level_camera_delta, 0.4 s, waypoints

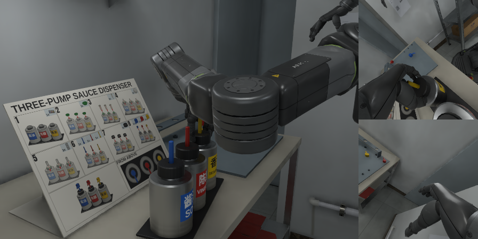R 623 51 1444, 0 100 0, -83 0 56, 96, tips 15 -12 123, 21 106 124, 4 106 125, -13 107 122, -28 104 102. L 55 273 825, 0 100 0, -60 0 -80, 52, tips 15 -14 124, 24 -81 126, 6 -81 126, -10 -40 66, -21 -40 59. Base. Camera 421, 0 27 96, 100 0 0

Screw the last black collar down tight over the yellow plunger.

R500500500t500500500 L500501499500569500483t500488499i499506499m500507498r500500497l500500498 B500500500
